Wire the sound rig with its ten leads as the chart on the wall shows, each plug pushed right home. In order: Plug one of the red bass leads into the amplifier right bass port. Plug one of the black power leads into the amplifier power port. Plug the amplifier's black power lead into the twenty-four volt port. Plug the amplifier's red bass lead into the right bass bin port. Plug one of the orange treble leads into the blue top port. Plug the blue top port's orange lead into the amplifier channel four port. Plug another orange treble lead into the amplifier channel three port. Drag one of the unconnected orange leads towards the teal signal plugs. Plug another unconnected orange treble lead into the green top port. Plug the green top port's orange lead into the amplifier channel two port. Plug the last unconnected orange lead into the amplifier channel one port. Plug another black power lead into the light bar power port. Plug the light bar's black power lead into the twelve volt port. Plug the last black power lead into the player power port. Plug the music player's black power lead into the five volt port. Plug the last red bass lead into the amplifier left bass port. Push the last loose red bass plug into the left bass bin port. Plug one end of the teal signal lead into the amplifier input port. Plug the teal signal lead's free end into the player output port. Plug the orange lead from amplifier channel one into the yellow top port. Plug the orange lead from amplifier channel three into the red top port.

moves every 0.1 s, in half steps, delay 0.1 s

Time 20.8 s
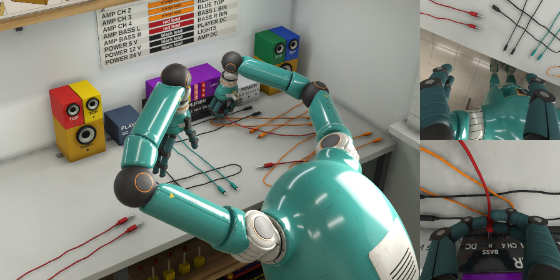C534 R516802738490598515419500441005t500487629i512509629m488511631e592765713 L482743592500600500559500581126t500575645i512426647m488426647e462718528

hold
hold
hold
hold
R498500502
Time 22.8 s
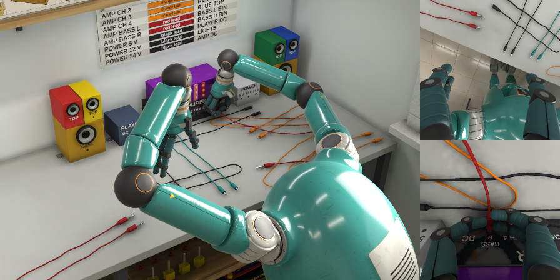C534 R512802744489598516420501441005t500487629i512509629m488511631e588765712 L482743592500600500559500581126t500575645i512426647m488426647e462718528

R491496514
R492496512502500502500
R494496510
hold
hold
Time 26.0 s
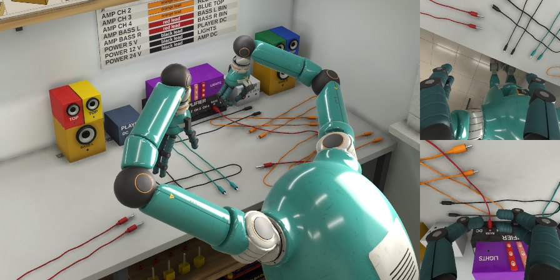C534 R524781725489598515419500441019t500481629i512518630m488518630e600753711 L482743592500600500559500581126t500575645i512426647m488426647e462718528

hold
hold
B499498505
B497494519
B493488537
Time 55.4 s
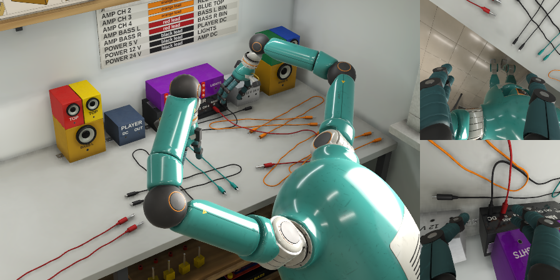C534 R525790750462592503429473434075t500454645i512546647m488546647e612747714 L488743578500600500543500590126t500575645i512426647m488426647e480718512

R509500504496496509500
R509502504497496507500
R509504502497494507500
R509504502498496509500
R509504504496496509500
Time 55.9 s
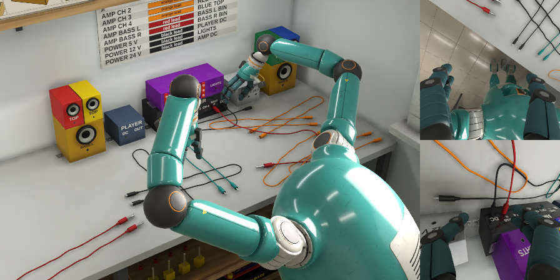C534 R527791751454589498435465432075t500453645i512546647m488546647e617743712 L488743578500600500543500590126t500575645i512426647m488426647e480718512

R509506504495496507500
R509504504497496507500
R509506504497496507500
R505520503
R501534504
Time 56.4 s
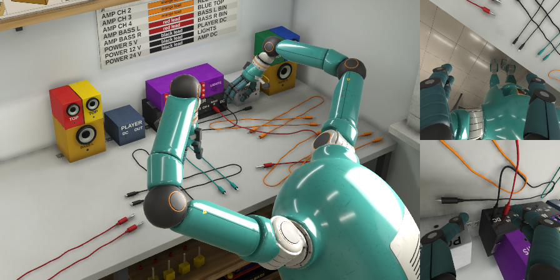C534 R529793752449586494440460431075t500453645i512546647m488546647e619742710 L488743578500600500543500590126t500575645i512426647m488426647e480718512

R498536502
R500528500
R506516490
R513506483
R516502480
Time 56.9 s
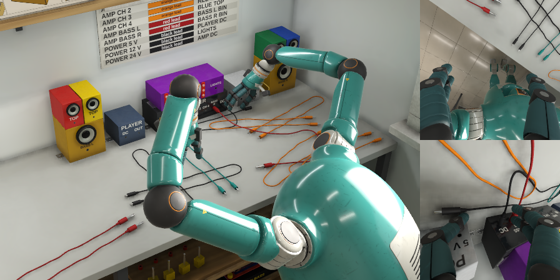C534 R530799751449586494440459431075t500453645i512546647m488546647e620742710 L488743578500600500543500590126t500575645i512426647m488426647e480718512

R516502480
R516502480
R516502480
R516502480
R517498482498502500500
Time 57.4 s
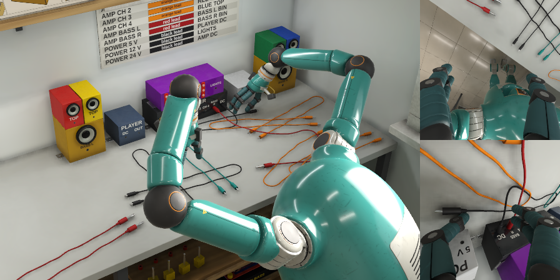C534 R534799746449586494440460431075t500454645i512546647m488546647e624737706 L488743578500600500543500590126t500575645i512426647m488426647e480718512

R512482489501508496500
R507466496504516489500
R510462498508526482500
R515468495509536476500t500503498i500496497m500496497
R517472492508542472500t500508492i500488487m500488487
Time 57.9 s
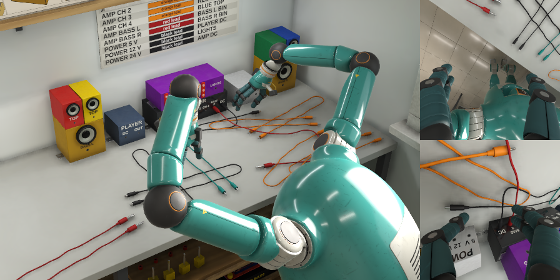C534 R539792743461592508423472443073t500454645i512545646m488545646e627730702 L488743578500600500543500590126t500575645i512426647m488426647e480718512

R517476494504544472500t500512486i500487484m500487484
R514486499501546477500t500512486i500489487m500489487
R509496504499550484500t500509491i500490494m500490494
R506502507498552490500i500490499m500490499
R504506509497552495500t500503499i500489500m500489500
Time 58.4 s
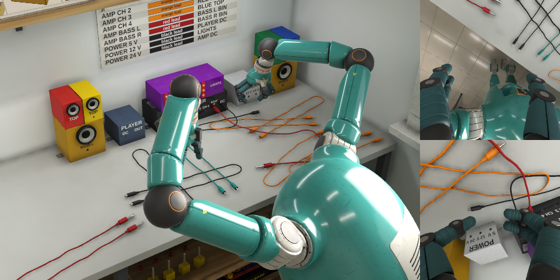C534 R542789744484597520403488478040t500470630i512528631m488528631e622729703 L488743578500600500543500590126t500575645i512426647m488426647e480718512

R504508509497552495500t500504500i500495500m500495500
R502508510497554495500t500506500i500495500m500495500e476544532
R503506512497554495500t500508500e476572542
R505506513497554495500t500505500m500498500e473596547
R507508515495554497500t500504500e470594539
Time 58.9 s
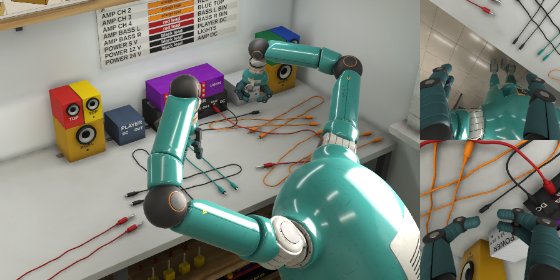C534 R544791747501598521406494533023t500478629i512518631m488518631e615745713 L488743578500600500543500590126t500575645i512426647m488426647e480718512

R503506512495552497500t500499500m500499500e461574529
R506510511495552495500t500502499i500497499m500497499e463546518
R505506511495552497500t500502500i500500499m500500499e473516508
R504506509495546497500i500501500m500501500e477508505
R504504507496536499500e484506503
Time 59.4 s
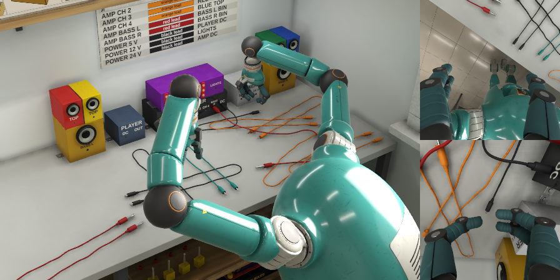C534 R546793750511598514429498571020t500480629i512517630m488517630e607755717 L488743578500600500543500590126t500575645i512426647m488426647e480718512

R503504505498524498500e488502503
R503502503500514498500
R500500502500506500500
hold
hold
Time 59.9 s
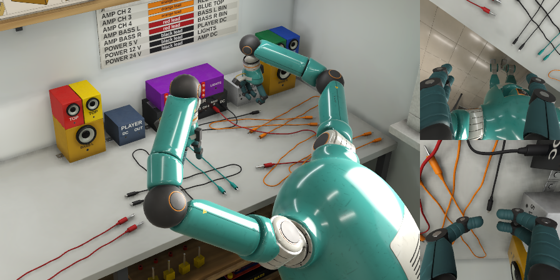C534 R546793750514598510442500581020t500481629i512518631m488518630e605756717 L488743578500600500543500590126t500575645i512426647m488426647e480718512

R498518500500514500500
R497538503500530500500
R497546503500534500500
R497542503500532502500
R498540500500520502500
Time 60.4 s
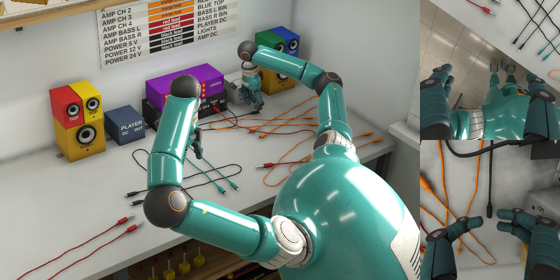C534 R546801751516598507459500591020t500481629i512518631m488518630e604759718 L488743578500600500543500590126t500575645i512426647m488426647e480718512

R500538500
R500528500
R500516500500500500500
hold
R500502500
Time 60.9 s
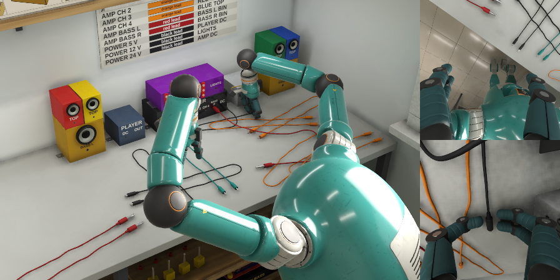C534 R546808751516599507465499594020t500481629i512518630m488518630e605761718 L488743578500600500543500590126t500575645i512426647m488426647e480718512

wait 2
Rt500505500i500495500m500495500
hold
R502502502m500495500
Rt500503500i500496501m500495500
Rt500503500i500496501m500495500
Rt500503500i500496501m500495500
